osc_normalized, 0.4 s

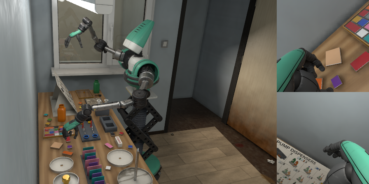R 501 -202 522, 0 0 -100, 100 -1 0, 96, tips 15 -12 123, 21 106 124, 4 106 125, -13 107 122, -28 104 102. L 593 431 81, -1 0 -100, -100 9 1, 25, tips 15 -18 124, 15 -73 125, 6 -43 74, -10 -40 65, -21 -39 59. Base. Camera 701 1792 933, -34 -87 -36, -94 33 9

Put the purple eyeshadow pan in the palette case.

[0.000, 0.000, 0.000, 0.000, 0.000, 0.000, -1.00, 0.000, 0.000, 0.000, 0.000, 0.000, 0.000, 0.000, 0.000, 0.000, 0.000, 0.000, 0.000, 0.000, 0.000, 0.000, 0.017, 0.005, -0.148, 0.000, 0.000, 0.052, 0.47, -0.003, -0.004, 0.000, -0.002, -0.004, 0.004, 0.000, 0.000, 0.000, -0.001, 0.001, 0.006, 0.000, 0.000, 0.000, 0.000, 0.000, 0.000]
